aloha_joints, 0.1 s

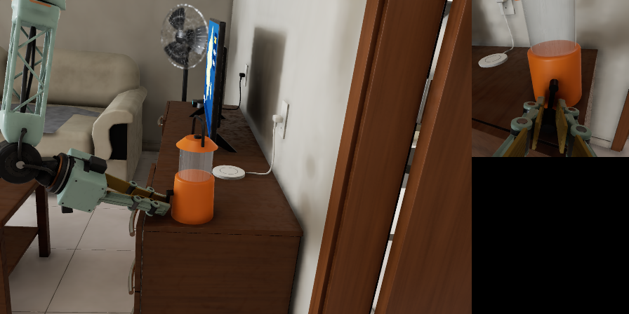R joints -68 76 119 41 -76 25, 517 647 37, 83 37 -42, 29 -93 -23, 21. Torso joints 167. Camera 575 -318 505, 12 94 -32, 99 -10 10
[-1.195, 1.330, 2.074, 0.717, -1.330, 0.442, 0.12, 0.167]

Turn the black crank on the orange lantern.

[-1.228, 1.313, 2.038, 0.861, -1.245, 0.190, 0.09, 0.166]
